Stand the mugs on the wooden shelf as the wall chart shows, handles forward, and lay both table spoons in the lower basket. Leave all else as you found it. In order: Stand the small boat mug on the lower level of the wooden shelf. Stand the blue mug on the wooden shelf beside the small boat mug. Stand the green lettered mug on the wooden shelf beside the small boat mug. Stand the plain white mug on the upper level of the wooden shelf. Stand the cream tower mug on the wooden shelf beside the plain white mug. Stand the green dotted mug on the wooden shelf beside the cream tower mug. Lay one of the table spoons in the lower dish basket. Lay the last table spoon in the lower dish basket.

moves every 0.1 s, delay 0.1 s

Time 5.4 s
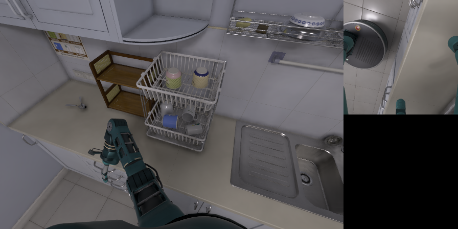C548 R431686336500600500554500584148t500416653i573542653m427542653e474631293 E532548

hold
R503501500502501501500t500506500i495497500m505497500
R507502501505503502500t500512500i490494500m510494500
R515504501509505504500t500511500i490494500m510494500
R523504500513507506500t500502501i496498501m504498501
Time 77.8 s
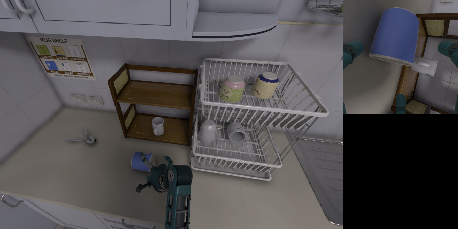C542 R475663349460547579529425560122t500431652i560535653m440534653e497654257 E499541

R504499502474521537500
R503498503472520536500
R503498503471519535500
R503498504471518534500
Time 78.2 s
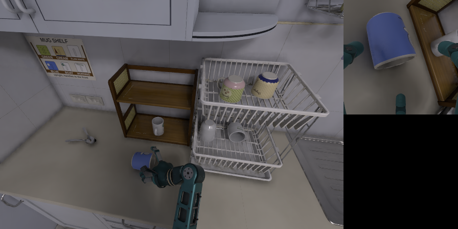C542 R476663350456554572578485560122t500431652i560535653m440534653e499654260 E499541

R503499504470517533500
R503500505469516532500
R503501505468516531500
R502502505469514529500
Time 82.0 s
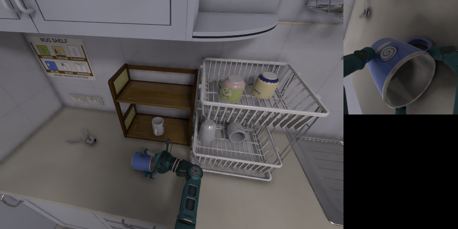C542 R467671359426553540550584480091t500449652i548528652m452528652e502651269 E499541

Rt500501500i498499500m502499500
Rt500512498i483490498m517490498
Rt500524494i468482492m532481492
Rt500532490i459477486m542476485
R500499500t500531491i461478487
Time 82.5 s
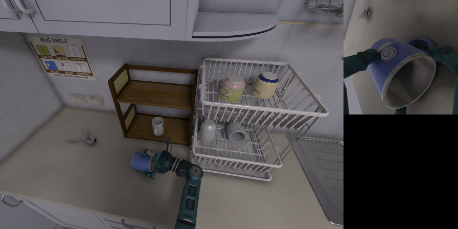C542 R467671359425553540550584480085t500453652i545526652m453527652e502651269 E499541

R500494501
R500488501t500529492
R500482501i464480488m541476487
R500482499
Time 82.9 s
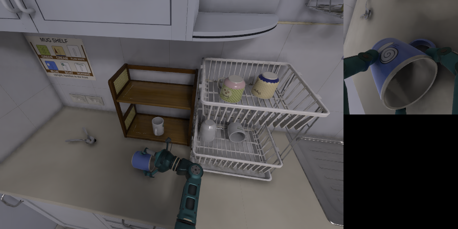C542 R467668359426554540550584480083t500455652i543525652m453527652e502651269 E499541

R500487499
Ri463480488m542476486
Ri463481488
Ri463481487m541476486
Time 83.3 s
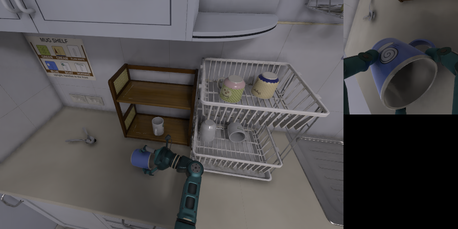C542 R467664359426554540550584480083t500455652i543525652m453527652e502651269 E499541

R500498500501500500500i463481487
R499497500507498497500i463481487
R496495500515494493500i463481487
R492493500524490488500i463482487
R489492501531487485500i463482487m541476486
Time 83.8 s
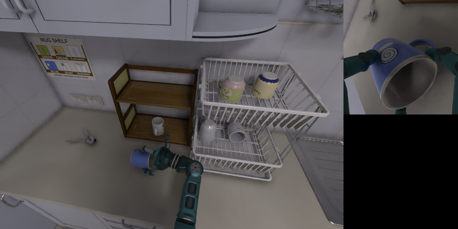C542 R467664359427553543555583490082t500455652i543525652m453527652e502651269 E499541

R487493501536484482500i463482487m541476486
R486494501539482480500i463482488
R486494502541480479500i463483488
R486495503542480480500i463483488
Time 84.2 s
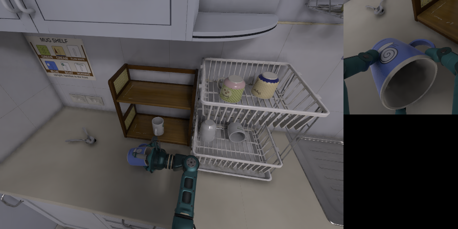C542 R462661360430548552570559539082t500455652i543525652m453527652e501650272 E499541

R486497504542479480500i463483488
R486498504541479481500i462483488
R487498504540478481500i462483488
R488498504540477482500i462484488
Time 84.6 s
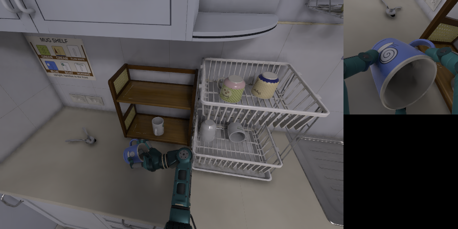C542 R456660362426537557562503579082t500455652i542525652m453527652e500648278 E499541

R488499504540476483500i462484488m541475486
R488499504539475483500i463484488m541475486
R490500504538474483500i463484488m541475486
R491499503537473483500i463484488m541475486
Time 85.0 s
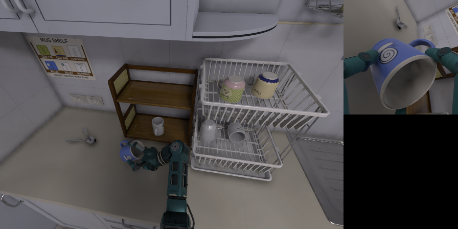C542 R450659363416527548528445579082t500455652i542525652m453527652e499645284 E499541

R492499502534472484500i463485488m541475486
R492498502531470484500i463485488m541475486
R493498501528469484500i463485488m541475486
R493498500525468485500i463485488m541475486
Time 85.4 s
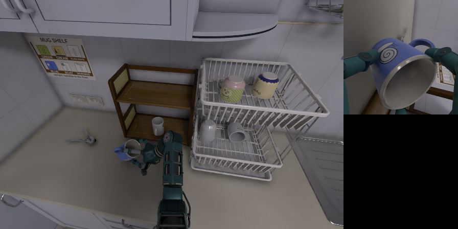C542 R447660364408530526484412545082t500455652i542525652m453527652e496640292 E499541

R493498499522467485500i463485488m541475486
R494497498519467484500i463485488m541475486
R494497497516467484500i463485488m541475486
R495497496513468484500i463486488m540475486
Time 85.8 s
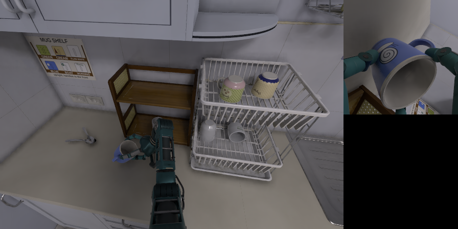C542 R444660363412547495453412501082t500455652i543525652m453527652e491632302 E499541

R495498495511468483500i463486488m540475486
R495498493509469482500t499527492i463486489m540475486
R495498492506471481500i463486489m540475486
R496498491504474480500i463486489m540475486
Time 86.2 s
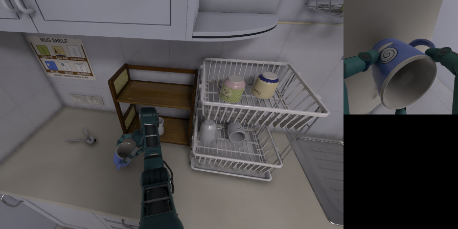C542 R443660360435569468442428463082t500455652i543525652m453527652e482623309 E499541

R497498491503478481500i463486489m540475486
R497499491502482483500t499527492i463487489m540475486
R498499492501486486500t499527492i463487489m540475486
R499501493500489488500t499527492i463487489m540475486
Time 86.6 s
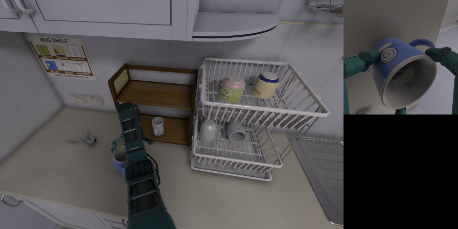C542 R442660356469584455440446441082t500455652i543525652m453527652e472617311 E499541

R500506495500492491500t499527492i464487489m540475486
R500512496501495493500t499527492i464487489m540475486
R500515498i464488489m540475486
R500513499500499499500i464488489m540475486
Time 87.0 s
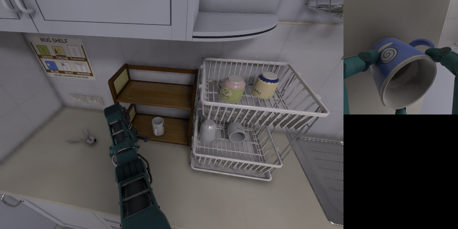C542 R442663354487587452441455433082t500455652i543525652m453527652e466615310 E499541

R500507500i464488489m540475486
R500502500i464488489m540474486
Rt499526493i464488490m540474486
Rt499526493i464488490m540474486
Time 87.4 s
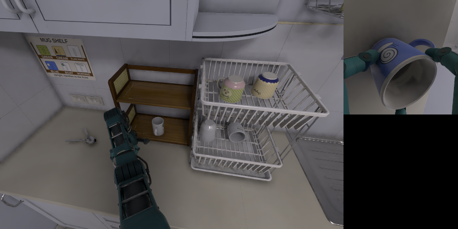C542 R442666354488587452441455433082t500455652i543525652m453527652e466616310 E499541

R500502500t499520495i472491494m531480492
Rt500507499i490497499m511493499
Rt500499500i500500501m500500501
Rt500499500i501500500m499500500
Rt500498500i501501500m499500500
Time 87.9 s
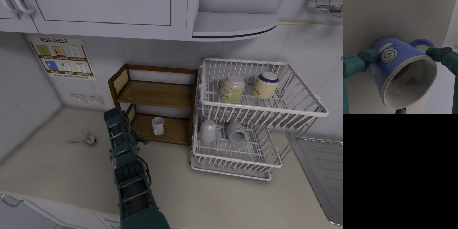C542 R442666354488587453441455433086t500454652i544526653m451528652e466616310 E499541

Rt500497500i501501500m499500500
Rt500493500i504502500m496502500
Rt500487501i509505500m491505500
Rt500485501i511506500m490506500
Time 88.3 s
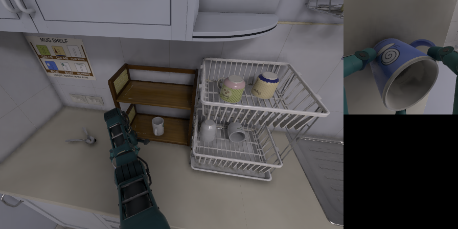C542 R442667354488587452441455433095t500448652i548527653m448530652e466616309 E499541

Rt500489500m494503500
Ri503502500m499500500
Rt500498500m502499500
Rm503498500
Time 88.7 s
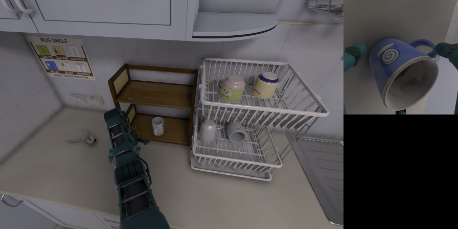C542 R442667354488587452441455433116t500435652i556533653m441534653e466616310 E499541

Rm502499500
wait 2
R501491505
R502482510
R503477513502500500500
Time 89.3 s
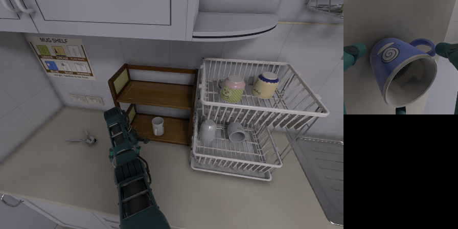C542 R442664355488587452441455433114t500434653i556533653m443533652e466615310 E499541

R503479510503499501500
R502485506505498502500
R502490502508497503500
R502493498511495504500
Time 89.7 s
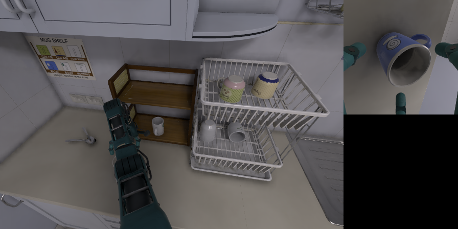C542 R443657359487589457443458429114t500434653i556533653m443533652e466612312 E499541

R502492496515493505500
R503493493519492507500
R504494490522490507500
R504495486525488508500
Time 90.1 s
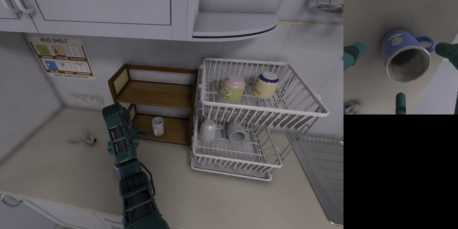C542 R444654357483596477453472416114t500434653i556533653m443533652e469624304 E499541

R504496484528486508500
R505498482530484507500
R505499482530483505500
R504501483529484503500
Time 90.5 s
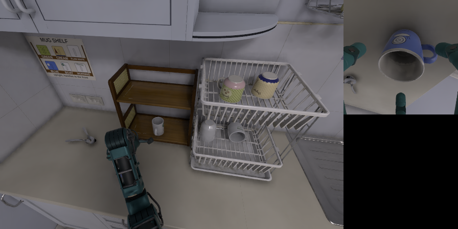C542 R446653352475596512474505404114t500435653i556533653m443533652e476641286 E499541

R502503485526485501500
R501504489522487500500
R500504492518489499500
R500504495514492499500
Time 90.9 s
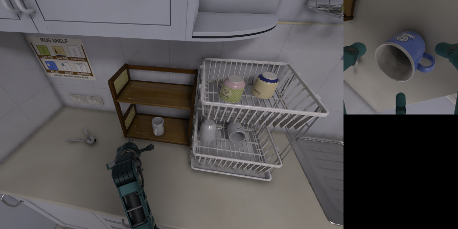C542 R446654347469587539493539408114t500435653i556533653m443533652e485652265 E499541

R500504496510495499500
R500503498506497500500
hold
hold
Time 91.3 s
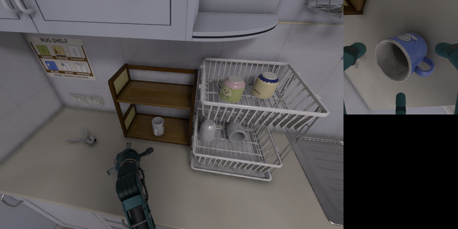C542 R446655346467582547500550413114t500435653i556533653m443533652e490654255 E499541

hold
hold
R496508506
R493516511
R491521513499500499500
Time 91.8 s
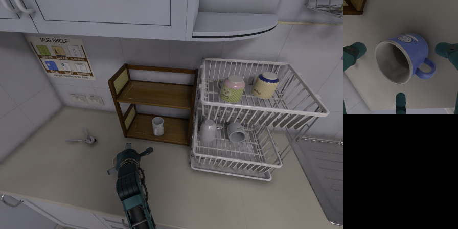C542 R445657348467582547500550413114t500435653i556533653m443533652e490654255 E499541

R491521512
R492518510500500500500
R495514507
R497507504
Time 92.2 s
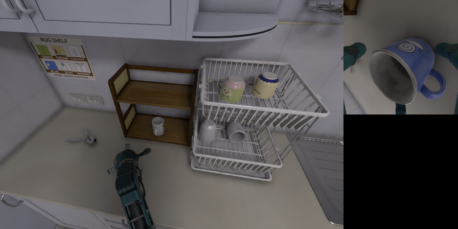C542 R442665352467582546500549413114t500435653i556533653m443533652e489654256 E499541

hold
R500500500
hold
Rt500502500i498499500m502499500
Rt500505500i496498500m504497500
hold
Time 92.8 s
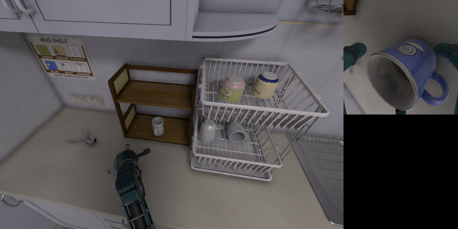C542 R442666353467582547500549413112t500436653i556532653m444532652e489654257 E499541

Rt500503500i496498500m504497500
Rt500502500i496498500m504497500
Ri496498500m504497500
Rt500502500i496498500m504497500
Rt500503500i496498500m504497500
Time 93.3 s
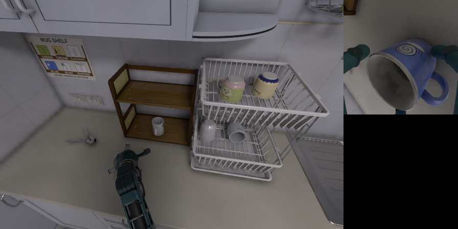C542 R442666353467582547500549413102t500440653i551529653m449529652e489654257 E499541

Rt500504500i496498500m504497500
Rt500504500i496498500m500500501
Rt500503500i496498500m499500500
Rt500498500i496498500
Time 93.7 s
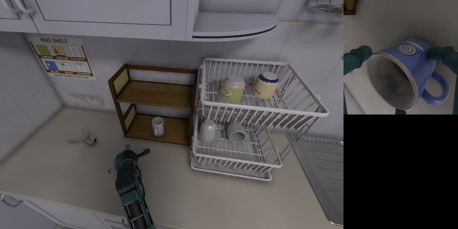C542 R442666353467582547500549413093t500444652i545526653m451528653e489654257 E499541

Ri496498500
Ri496498500
Rt500506500i494496499m507496500
Rt500520498i479488495m523487497
Rt500531494i465480487m537479490
Rt500533493i461478484m541476486
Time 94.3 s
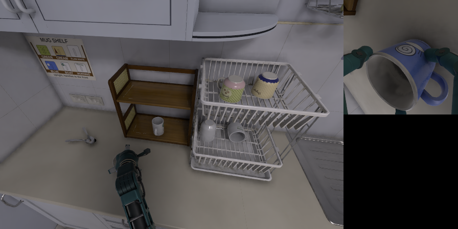C542 R442667353467582547500549413088t500446652i541524652m452528653e489654257 E499541

R500499500t500531493m542476486
R500494500i463479484
R500488500
R500482501i464480484m541477486
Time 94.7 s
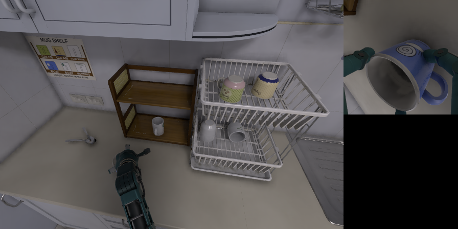C542 R442666353467582546500549413084t500449652i538522652m452528652e489654257 E499541

R500481500
R500486500i465481485
R500494499t500528495i464481485m542476487
Ri464482485
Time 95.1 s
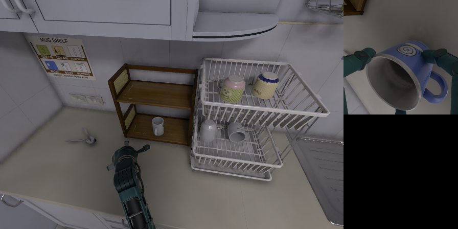C542 R442660353467582547500549413083t500449651i538522652m452528653e487653259 E499541

Rt500528494i464482484m542477486
R501499501i464482485m542477486
R502495511500504500500i464482485m542477486
R504491523500508500500i464483485m542477486
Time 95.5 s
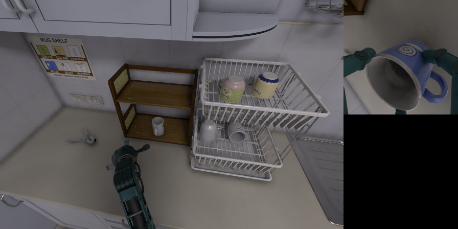C542 R442660353467582547500549413083t500449652i538522652m452528653e487653259 E499541

R505488539500512500500i464483485m542477486
R508490552500515499500i463483485m542477486
R510490562500518499500i463484485m542477486
R511492567500518499500i463484485m542477486
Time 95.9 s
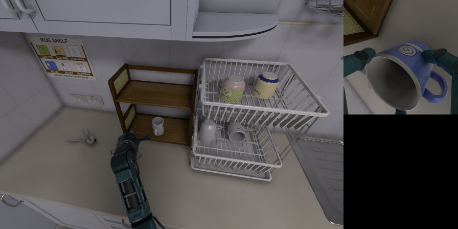C542 R444656368475582551487549414083t500449652i538522652m452528653e482650271 E499541

R511493567499518499500i463484484m542477486
R511496564499516498500i463484484m542477486
R510499557498513498500i463485484m542477486
R508503549498510499500i463485485m542477486
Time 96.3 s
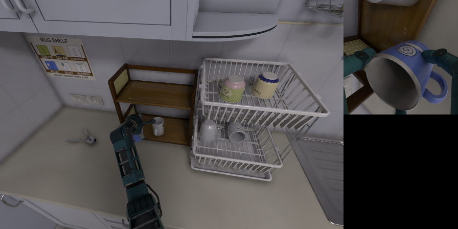C542 R450654398491584553466548419083t500449652i538522652m452528653e474637292 E499541

R506504539498508499500i463485485m542477486
R504504530498505500500i462485485m542477486
R502504522498503500500i462485485m542477486
R502506515t500527495i462486485m542477486
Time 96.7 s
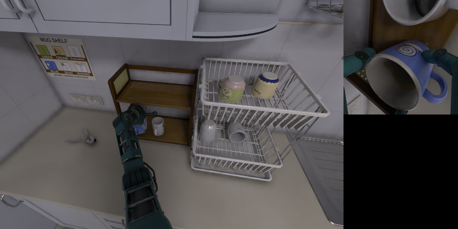C542 R452656412497586551459546421083t500449652i538522652m452528653e471622307 E499541

R501509508499501500500i462486485m542477486
R501509503i462486485m542478486
R500505501i462486485m542478486
Ri462486485m543478486
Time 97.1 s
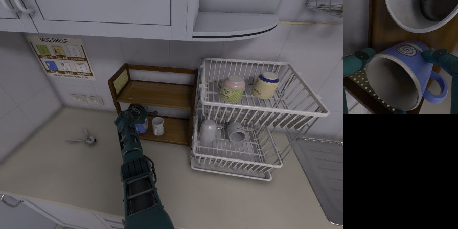C542 R453660416498587550458544421083t500449652i538522652m452528653e470615311 E499541

R500500499i462487485m543477486
Ri462487485m542478486
Ri462487485m542478486
Rt500526495i462487485m543478486
Rt500514498i480492495m523488496
Rt500501500i500500501m500500501
Rt500499500i501500500m499500500
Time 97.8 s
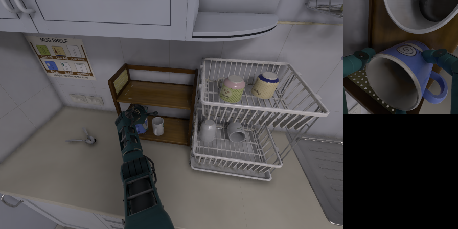C542 R453660416498587550458544421085t500449652i538522652m451528653e470615312 E499541

Rt500499500i501501500m499500500
R500501500t500499500i501501500m499500500
Rt500498500i502501500m499501500
Rt500492501i512507500m493504500
Rt500486501i517510500m489506500
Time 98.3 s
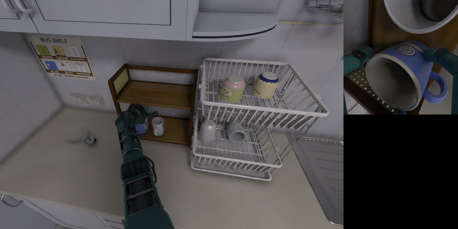C542 R453660416498587550458544421092t500445652i541524653m448530653e470615312 E499541

Rt500489500
Rt500495500m497502500
Rm501499500
Rm503498500
hold
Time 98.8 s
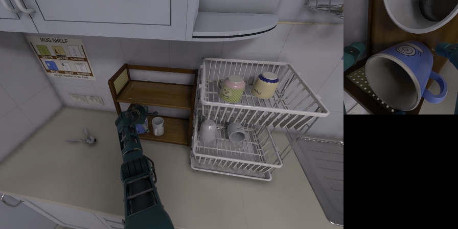C542 R453660416498587550458544421118t500433653i557533653m440535653e470615312 E499541

hold
hold
R500496498502500500500
R500491495504500500500
R500485490506500500500
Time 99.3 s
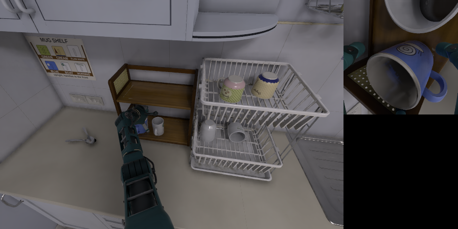C542 R453659416498586551458546422117t500433653i557533653m442534653e470616311 E499541

R501481487508500501500
R504482484508502505500
R507485483507504510500
R515488478507507518500
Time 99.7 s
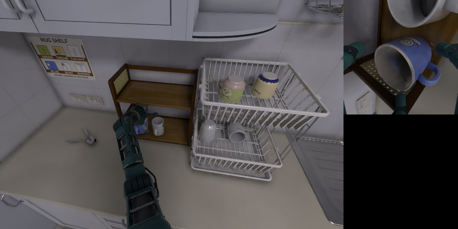C542 R454652411495580560454551428117t500433653i557533653m442534653e472626304 E499541

R522489472507510527500
R530488466507513534500
R533486463506514538500
R535485461505514539500
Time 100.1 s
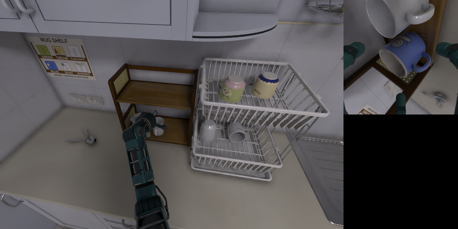C542 R462647399476567570427535441117t500433653i557533653m442534653e480639292 E499541

R536485461505514540500
R537485461505515540500
R538485460504515540500
R538484459503515541500
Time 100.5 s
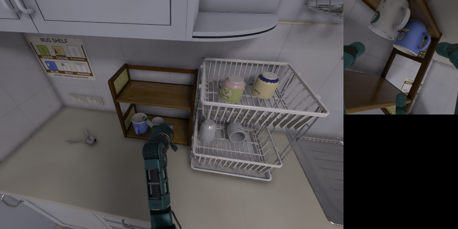C542 R476640383460543581409491460117t500433653i557533653m442534653e490649276 E499541

R538484458503515541500
R538484458502515541500
R539484459502515540500
R539484462502515538500
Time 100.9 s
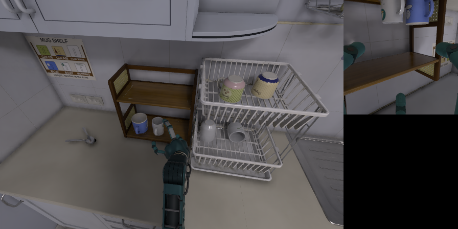C542 R492633366461516591422442477117t500433653i557533653m442534653e496654259 E499541

R538486467501515536500
R536488475500513532500
R537491483499512530500
R543492491498512531500
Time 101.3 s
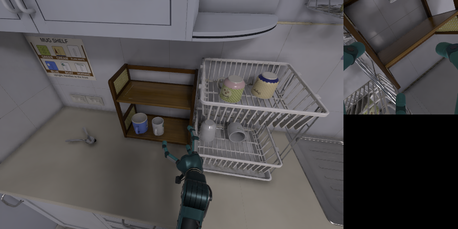C542 R506627354475500597451413488117t500433653i557533653m442534653e497655248 E499541

R549493498497512533500
R552495504495511534500
R552498509494511534500
R549501515493512532500
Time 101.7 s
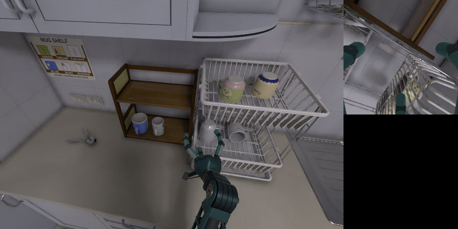C542 R526624352493497600494400496117t500433653i557533653m442534653e502654254 E499541

R547505522492513530500
R548510530490515530500
R550515535488517531500
R550522536487518530500
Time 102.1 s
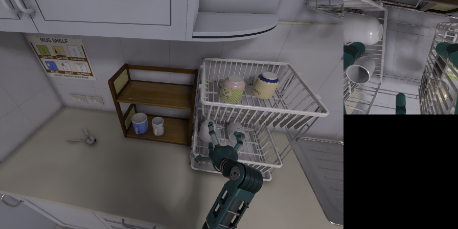C542 R549627362513511599543410504117t500433653i557533653m442534653e515650267 E499541

R548527534487518527500
R544531529488517523500
R539533524490515520500
R533533518493513516500
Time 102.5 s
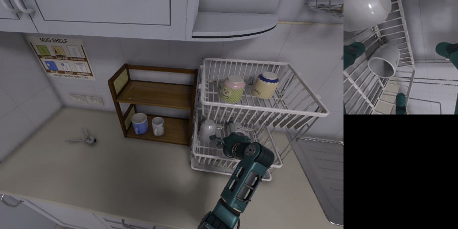C542 R568639375527535590574433504117t500433653i557533653m442534653e527641280 E499541

R527531514496510513500
R521527510499508509500
R515522506500506507500
R508513503
